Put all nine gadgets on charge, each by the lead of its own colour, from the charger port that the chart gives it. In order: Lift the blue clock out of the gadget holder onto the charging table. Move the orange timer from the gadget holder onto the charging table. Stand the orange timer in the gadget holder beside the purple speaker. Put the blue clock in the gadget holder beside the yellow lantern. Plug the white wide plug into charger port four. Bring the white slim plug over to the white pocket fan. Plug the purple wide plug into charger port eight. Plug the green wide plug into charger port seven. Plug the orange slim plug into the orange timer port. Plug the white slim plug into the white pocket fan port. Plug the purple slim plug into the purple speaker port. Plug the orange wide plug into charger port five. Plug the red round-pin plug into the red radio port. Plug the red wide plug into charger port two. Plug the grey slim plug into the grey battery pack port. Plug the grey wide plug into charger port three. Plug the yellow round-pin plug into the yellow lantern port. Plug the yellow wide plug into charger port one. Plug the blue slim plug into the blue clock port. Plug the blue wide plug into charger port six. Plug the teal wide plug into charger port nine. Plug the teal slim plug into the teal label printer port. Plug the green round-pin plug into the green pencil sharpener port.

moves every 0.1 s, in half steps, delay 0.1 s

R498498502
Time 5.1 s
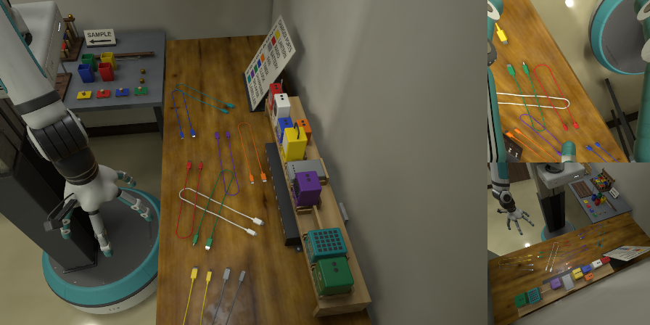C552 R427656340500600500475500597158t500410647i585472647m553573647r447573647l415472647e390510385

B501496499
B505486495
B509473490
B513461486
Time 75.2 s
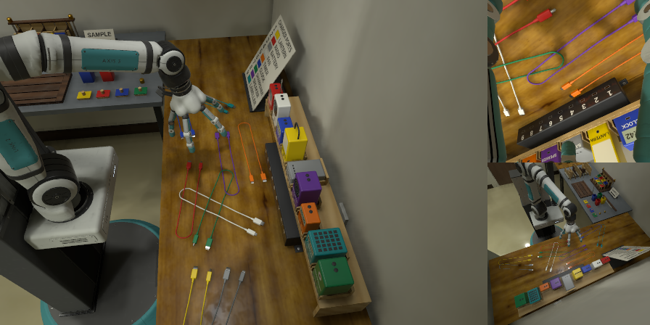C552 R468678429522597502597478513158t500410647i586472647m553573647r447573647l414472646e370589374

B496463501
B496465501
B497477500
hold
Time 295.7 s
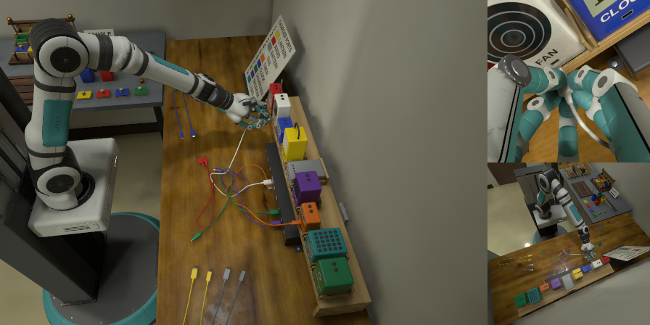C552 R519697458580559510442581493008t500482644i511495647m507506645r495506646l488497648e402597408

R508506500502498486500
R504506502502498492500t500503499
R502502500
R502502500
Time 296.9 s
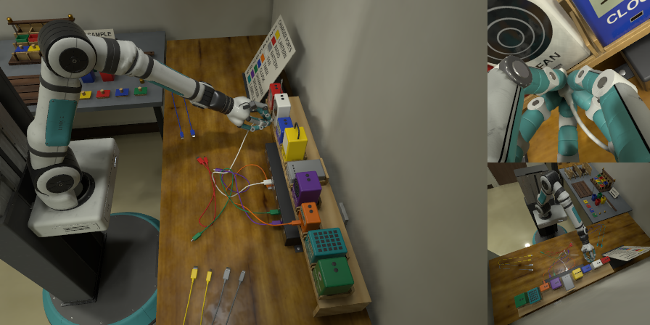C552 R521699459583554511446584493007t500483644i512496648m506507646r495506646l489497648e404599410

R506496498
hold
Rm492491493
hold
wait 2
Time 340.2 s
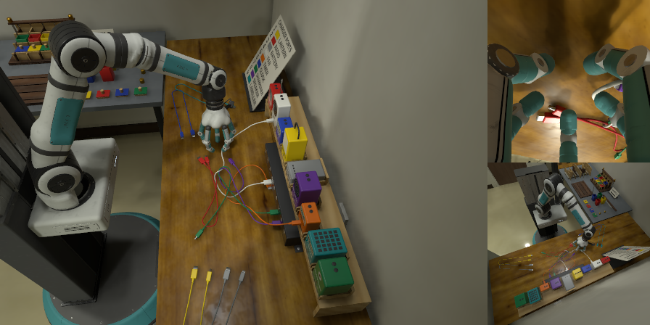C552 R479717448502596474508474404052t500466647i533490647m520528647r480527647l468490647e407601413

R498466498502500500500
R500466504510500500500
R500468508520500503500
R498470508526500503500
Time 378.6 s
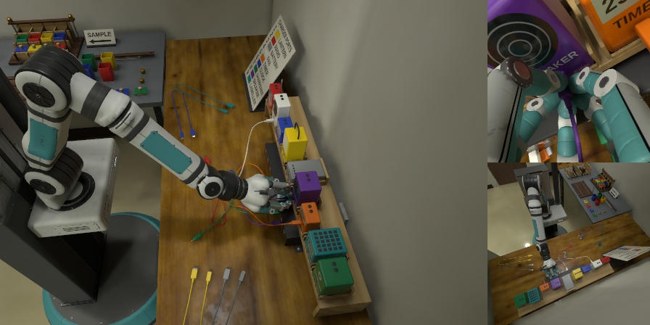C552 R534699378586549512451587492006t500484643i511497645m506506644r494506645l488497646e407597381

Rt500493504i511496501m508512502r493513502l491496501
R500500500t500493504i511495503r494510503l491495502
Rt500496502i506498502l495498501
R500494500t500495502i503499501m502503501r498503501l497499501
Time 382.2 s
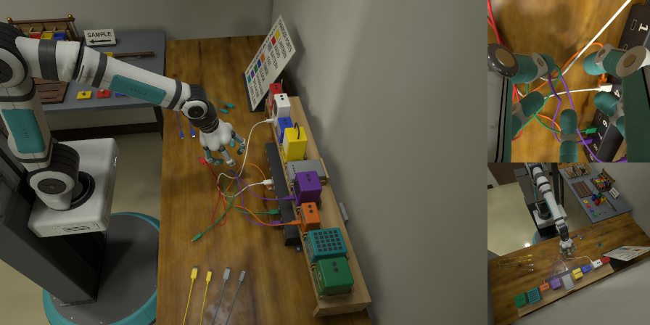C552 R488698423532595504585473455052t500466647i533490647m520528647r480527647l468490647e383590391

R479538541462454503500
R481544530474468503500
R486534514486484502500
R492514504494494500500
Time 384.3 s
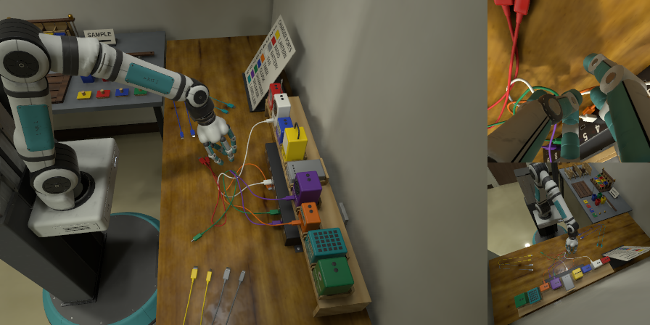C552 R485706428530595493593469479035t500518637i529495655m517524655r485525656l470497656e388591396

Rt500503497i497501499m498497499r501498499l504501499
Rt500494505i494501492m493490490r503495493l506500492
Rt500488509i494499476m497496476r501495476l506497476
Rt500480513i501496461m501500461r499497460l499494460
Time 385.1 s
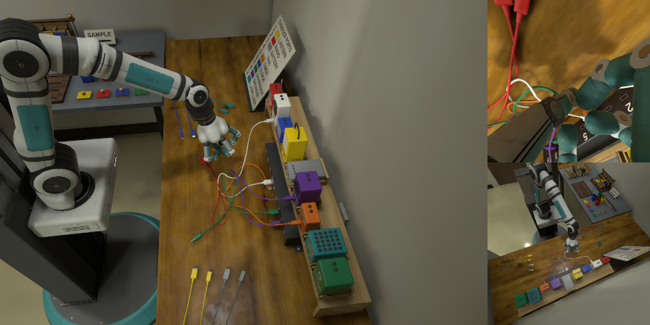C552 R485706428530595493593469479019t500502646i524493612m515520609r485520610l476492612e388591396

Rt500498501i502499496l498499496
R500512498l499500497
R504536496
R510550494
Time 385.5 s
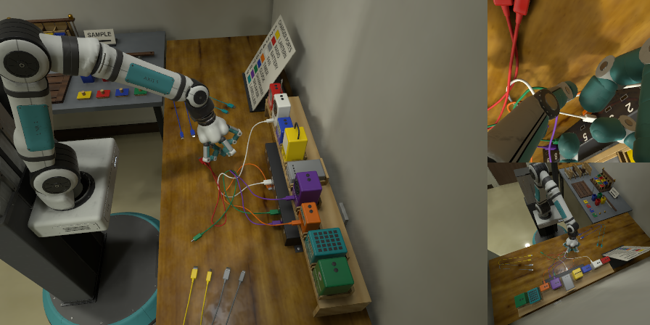C552 R486708428530595493593469479020t500500647i526492608m516522608r485521609l474492608e391592397

R518552492
R524542491
R528528491
R522514493
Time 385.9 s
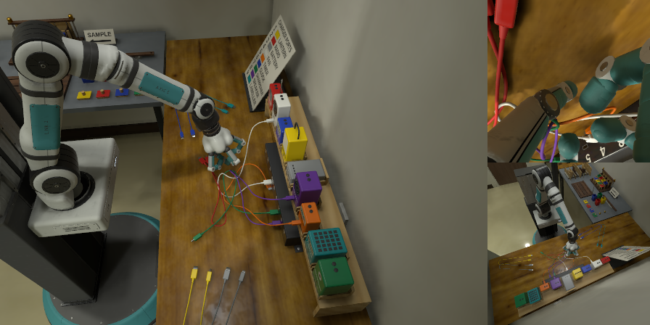C552 R490719427530595493593469479020t500500647i526492608m516522608r485522609l474492608e400595400

R510504496
hold
R498498498
hold
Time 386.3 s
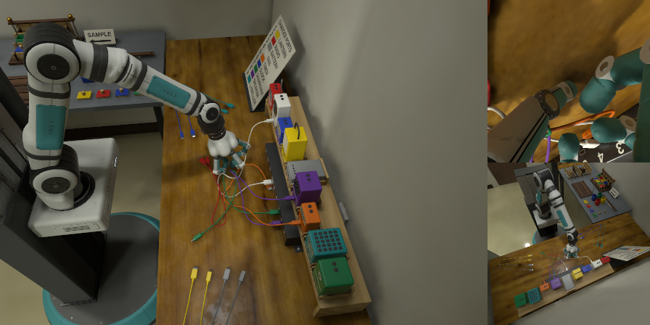C552 R493720426530595493593469479020t500500647i526492608m516522608r485522609l474492608e401596400

hold
R508490512500488500500
R515482526500478500500
R523482531500484500500
R531484527
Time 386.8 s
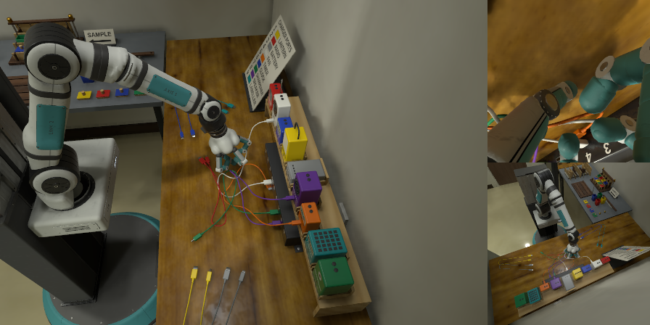C552 R495718430531595496594469488020t500500647i526492608m516522608r485522609l474492608e402596401

R540490517
R546494505
R544494491
R539492479
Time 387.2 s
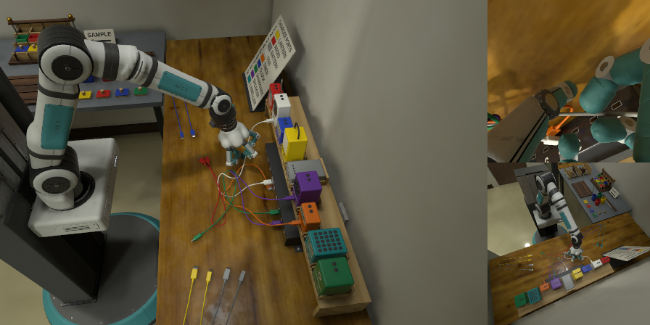C552 R505716433531595496595469489020t500500647i526492608m516522608r485522609l474492608e408599403

R529492467
R519494460
R511500458
R507508462
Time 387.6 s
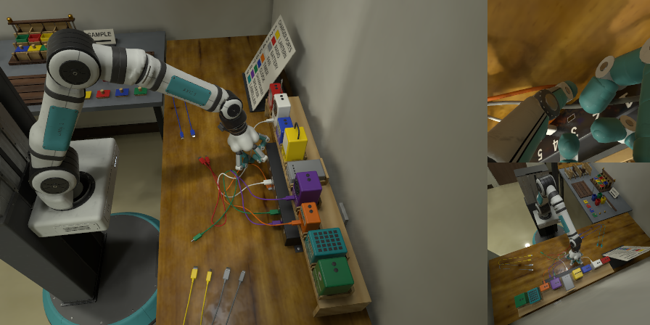C552 R510716425531595496594469489020t500500647i526492608m516522608r485522609l474492608e410600400

R503516472
R498520484
R494518494
R492514498
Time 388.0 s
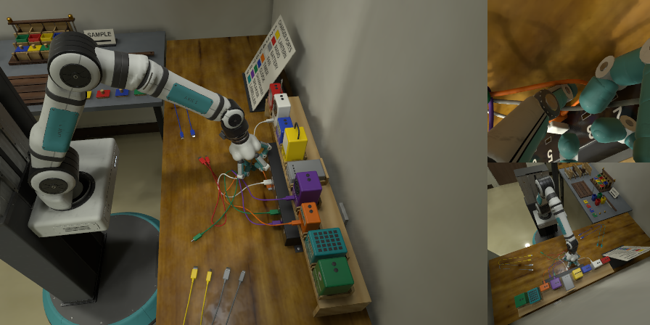C552 R511719421531595496594469489020t500500647i526492608m516522608r485522609l474492608e412601400

R494508498
hold
hold
R496498500
R494498502
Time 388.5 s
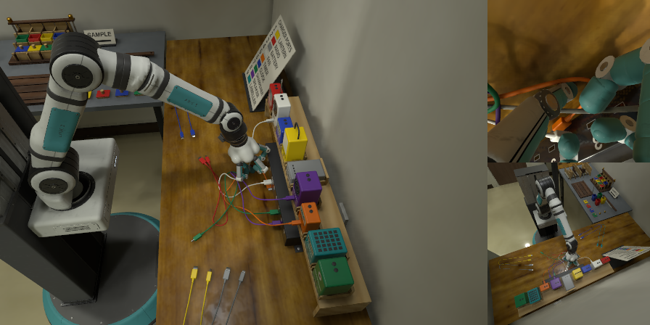C552 R510721421531595496594469489020t500500647i526492608m516522608r485522609l474492608e412601400

R486498508
R478500513
R474500517
R472498519
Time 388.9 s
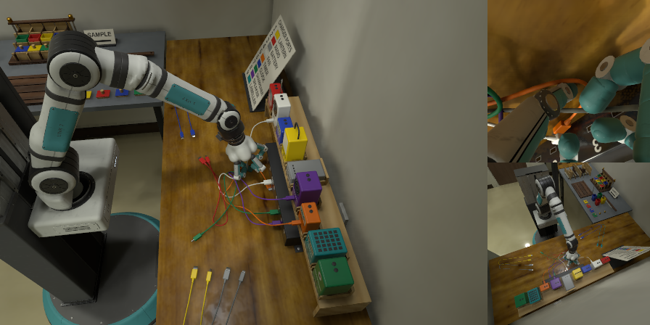C552 R506721424531595496594469489021t500501646i526492608m516522608r485522609l474492608e410600401

R465498523
R461498529
R461498533
R463498533t500499500
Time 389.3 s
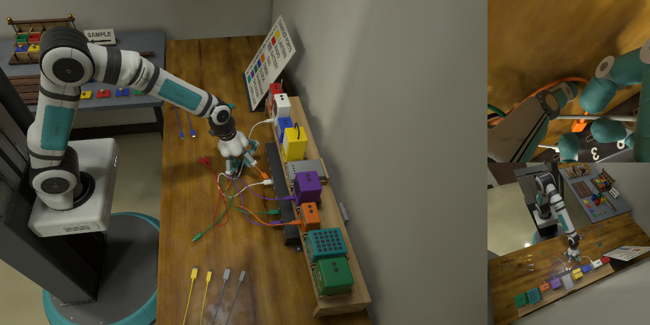C552 R499721430531595496594469489020t500501646i526492608m516522608r485522609l474492608e405598402

R465498533
R467500535
R471498537
R473498539
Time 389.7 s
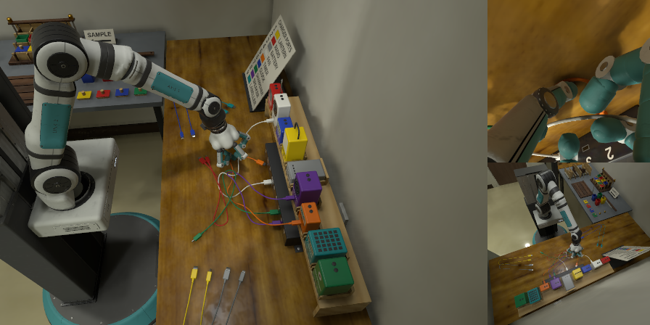C552 R491721439531595496594469489020t500500646i526492608m516522608r485522609l474492608e402597404

R477498535
R479498531
R483498528
R485498524
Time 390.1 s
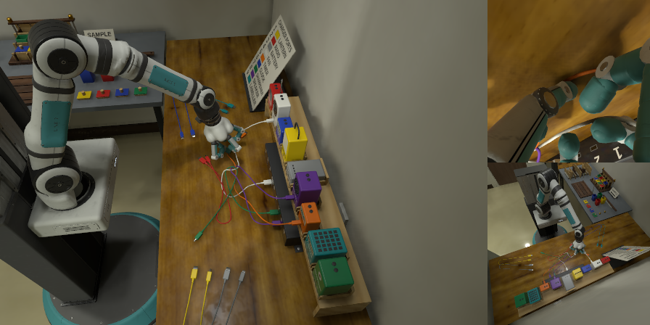C552 R487721446531595496594469489020t500500646i526492608m516522608r485522609l474492608e401597406

R488500518t500499501
R492500512
R496498504m500498500
hold
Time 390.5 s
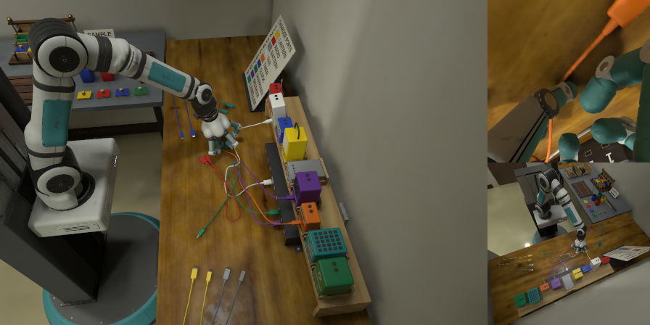C552 R486721449531595496594469489021t500501646i526492608m516523608r485522609l474492608e401597407

hold
R500498500
R502498500
R504496500
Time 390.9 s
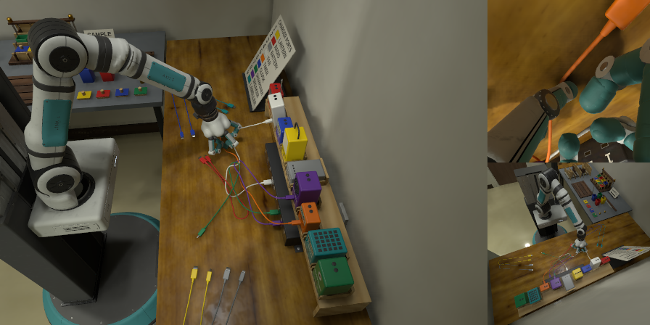C552 R486721449531595496594469489020t500500647i526492608m515522608r485522609l474492608e401597408

R508494498m501499500
R510494498
R510494498
R510494498m501499500
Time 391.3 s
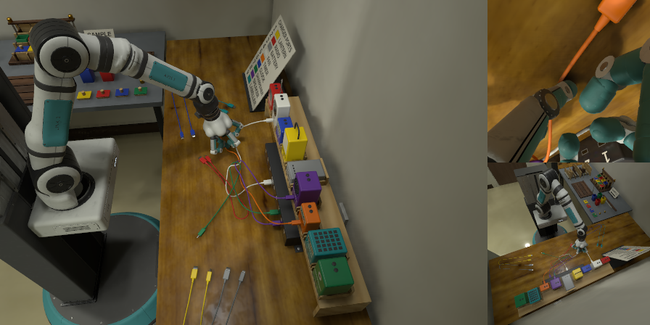C552 R488720449531595496594469489020t500500647i526492608m516522608r485522609l474492608e402597408

R514492498
R516492496
R514490496
R512490496m501500500
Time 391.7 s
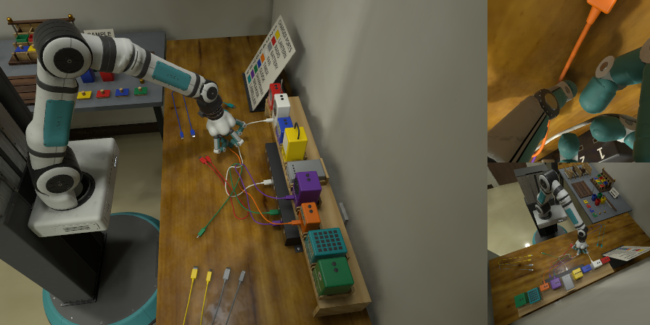C552 R491719449531595496594469489020t500499647i526492608m516521608r485522609l474492608e403598408

R510490498
R506494498m500501500
hold
Rm499501500
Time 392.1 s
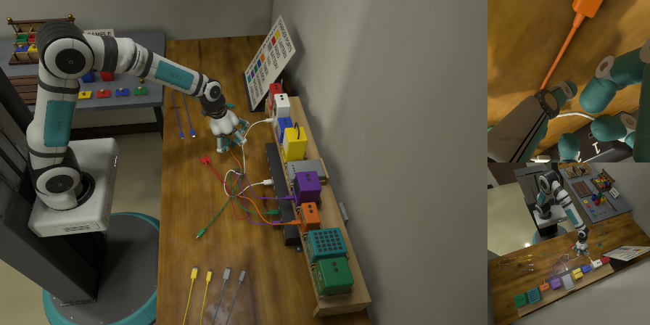C552 R493718449531595496594469489020t500499647i526492608m517521608r485522609l474492608e404598408

hold
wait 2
R494484498504512502500
R488470500506526504500
R484462504510540506500t500501500
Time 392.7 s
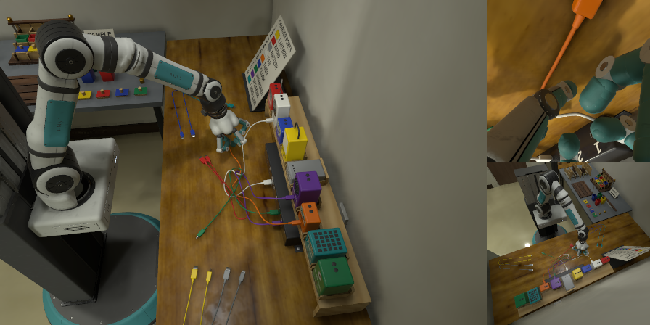C552 R492715449529596495593471480020t500499647i526492608m516522608r485522609l474492608e402597407

R484460508512552508500
R486462512510556510500
R486466518510556510500
R486468520510558512500
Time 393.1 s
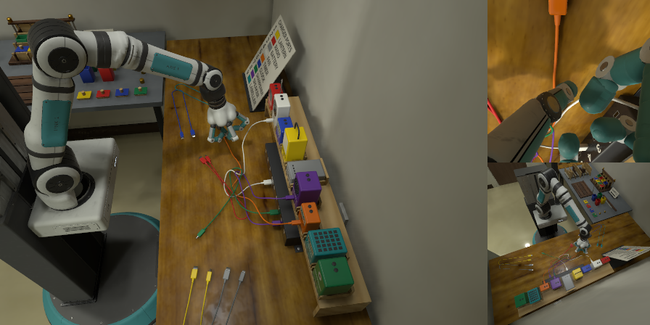C552 R489708451521597493582479446020t500500647i526492608m516522608r485522609l474492608e401597407

R486466520508558512500
R485466522506556512500
R485466524506554514500
R485468524506544512500
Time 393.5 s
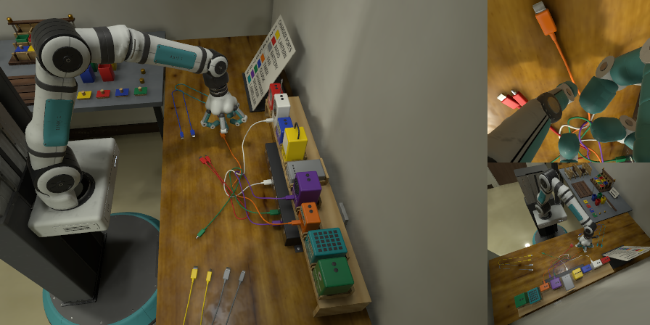C552 R485700457507599492548490413020t500500647i526492608m516522608r485522609l474492608e403598409

R486472520504532508500
R490482512502518504500
hold
hold
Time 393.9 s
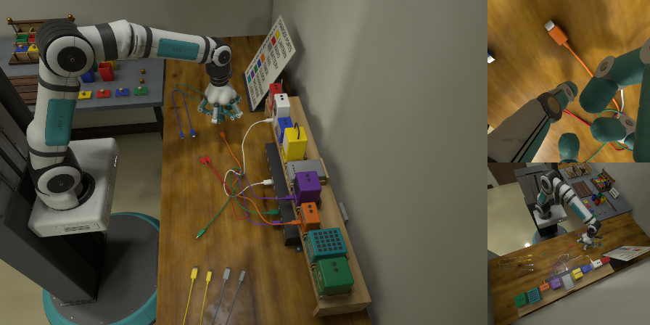C552 R483697460502600493534493406020t500500647i526492608m516522608r485522609l474492608e403599410

hold
Rt500499500i500500501
Rt500488504i503499511m502503511r498503511l497499511
Rt500461510i519494531m512516531r488516531l481494531
Rt500429505i544486537m527537537r472538537l456485537
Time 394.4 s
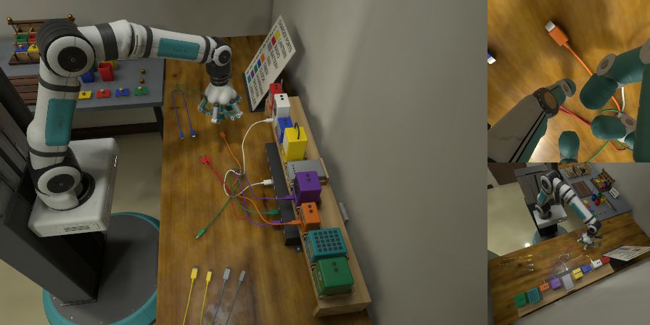C552 R483697460502600493535493406050t500475655i535489630m522530631r478530631l465489631e403599410

Rt500427496i553483525m533545525r467545525l447482525
Ri538488509m523532509r476532509l462487509
Rt500479493
Rt500491496i508497498m505507498r495507498l492498498
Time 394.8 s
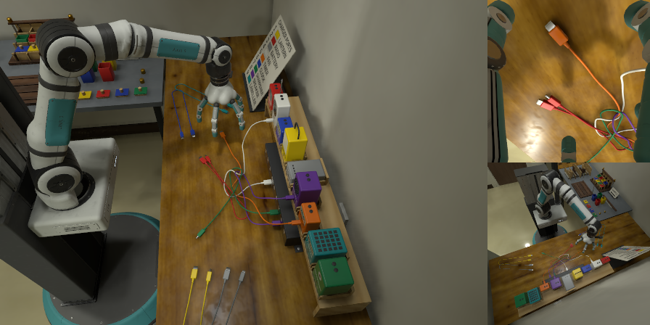C552 R483697460502600493535493406154t500415649i581474648m550569648r450569648l419473648e403599410

Ri505498499m503504499
Rl497499499
hold
B499506500
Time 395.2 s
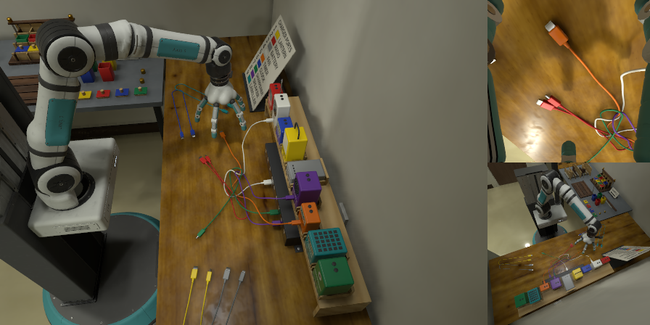C552 R483697460502600493535493406158t500410647i586472646m553573647r447572647l415472646e403599410

B498518500
B497530500
B497535500
B497530499
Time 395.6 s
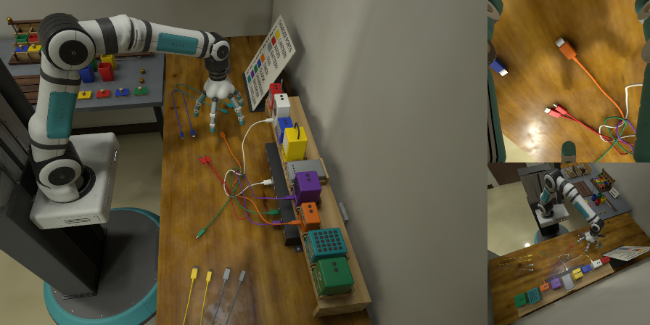C552 R481697471502600493535493406158t500410647i586472647m553573647r447573646l415472646e401599421

B499516499
hold
hold
hold
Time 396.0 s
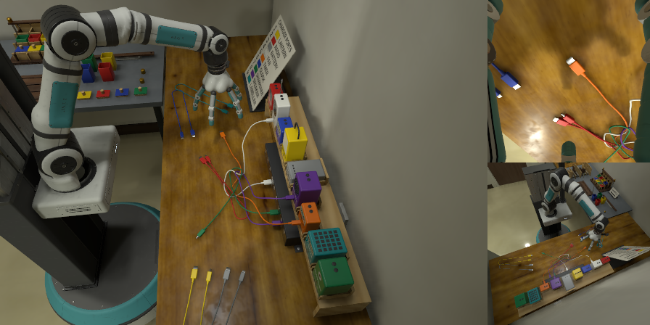C552 R480697474502600493534493406158t500410647i586472647m553573647r447573646l415472646e400599424

hold
hold
hold
hold
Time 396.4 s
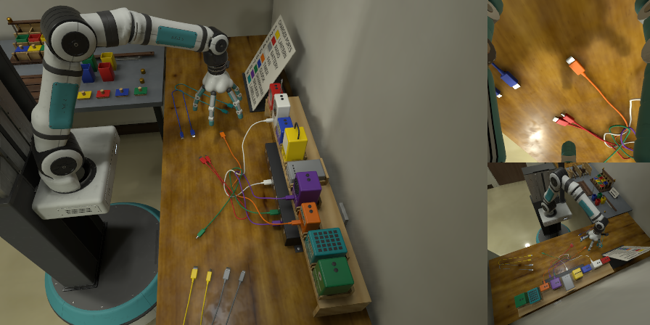C552 R480697475502600493535493406158t500410647i586472647m553573647r447573646l415472646e400599424

R500506484t500503500i497501500m498498500r502498500l503501500
R505518468t500507500i494502500m496495500r504495500l507502500
R507528450t500510500i491503500m495493500r506492500l509503500
R510532440t500510500i490503500m494492500r506492500l510503500
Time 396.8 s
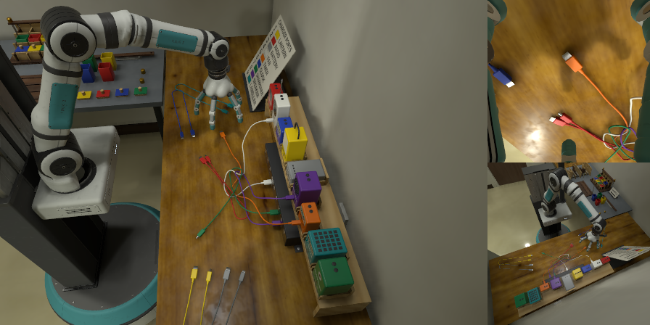C552 R482702467502600493535493406147t500419647i578475647m548566647r452566647l423475647e400598423

R509530446t500509500i490503500m494492500r506492500l510503500
R507522462t500507500i490503500m494491500r506492500l510503500
R503510480t500505500i490503500m494491500r506491500l510504500
Rt500505500i490504500m494491500r507491500l511504500
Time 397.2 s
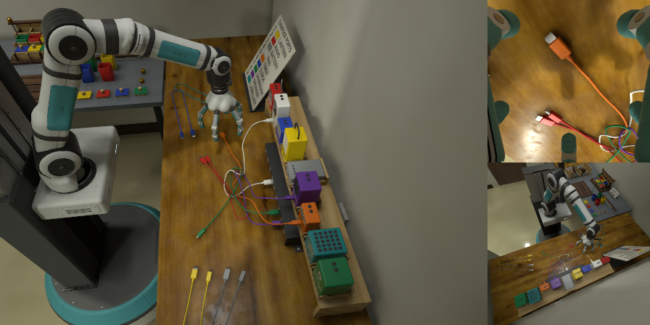C552 R483706460502600493534493406126t500427647i567478647m541557647r459557647l434478647e401598421

Rt500506500i490504500m493491500r507491500l511504500
Rt500507500i489504500m493491500r507491500l511503500
Rt500508500i489503500m493491500r507490500l511503500
R498498498t500509500i489503500m493491500r507490500l511504500
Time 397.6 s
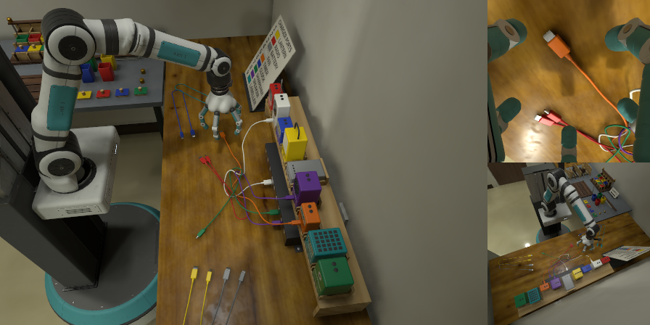C552 R483706460502600493535493406103t500435647i554483647m533546647r467546647l447482647e401598421

Rt500509500i489503500m493491500r507490500l511504500
Rt500509500i489504500m493490500r507490500l511504500
Rt500509500i489504500m493490500r507490500l511504500
Rt500510500i489504500m493490500r507490500l511504500
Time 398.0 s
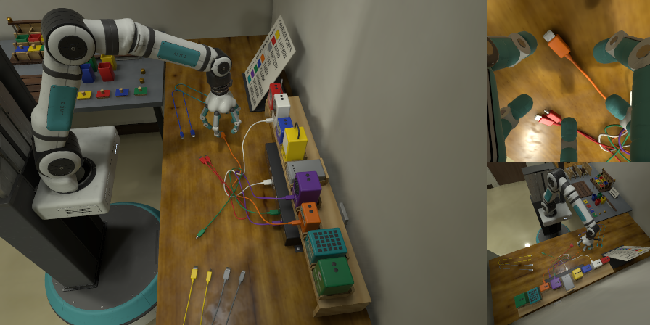C552 R483706460502600493535493406076t500447647i542487647m525535647r475534647l460487647e401598420

Rt500510500i494502500m497495500r503495500l505501500
Rt500511500i494502500m497495500r503496500l505501500
Rt500511500
Rt500506500
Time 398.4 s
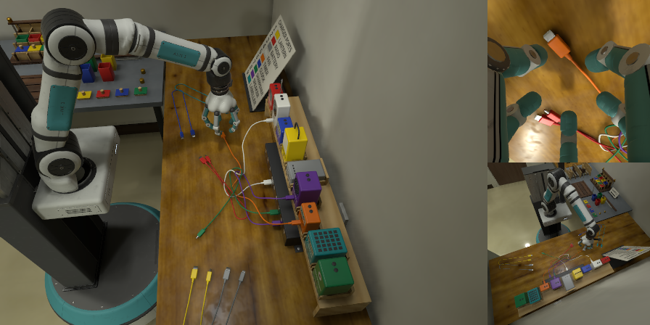C552 R483706460502600493535493406057t500460647i534489647m521528647r480528647l467489647e401598420

Rt500506500
Rt500504498i494502498m496495498r503496498l505502498
Rt500503500i499500500m500500499r500500499l500501500
Ri501500500m500501500r499501500l499500500
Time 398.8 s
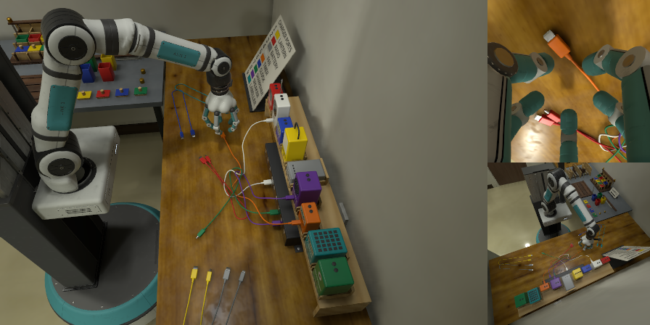C552 R483706460502600493535493406049t500466646i530490646m519526646r481526646l469490646e401598420

hold
hold
R500522504508492502500t500503500i498501500m499499500r501499500l502500500
R502544508514484504500t500503499i496501499m498497499r502497499l503501499
R502548506510488504500t500510496i486504495m492488495r508489495l513504495
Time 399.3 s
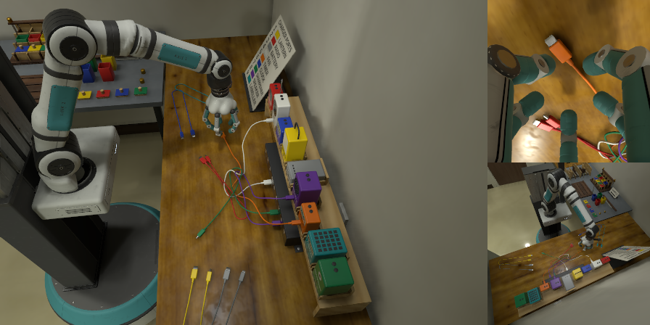C552 R483712462500600499541499409047t500469646i530491646m518525646r481526646l470490646e404599421

R500538502t500501500i499500500m499499500r501499500l501500500
R498528500t500504498i495502498m497496498r503496498l505502498
R498520500t500496502i505498503m503505503r497504503l495498503
R498514498i504499502
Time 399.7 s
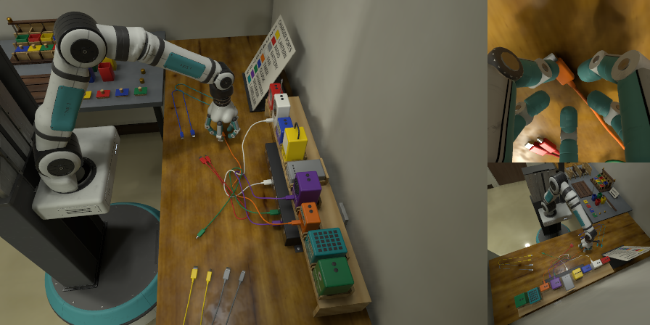C552 R483718462500600500542500409038t500473645i525492645m515522645r484522645l474492645e407601422

R498512498m503503502
R498508498
R500508498t500499500
R500508498
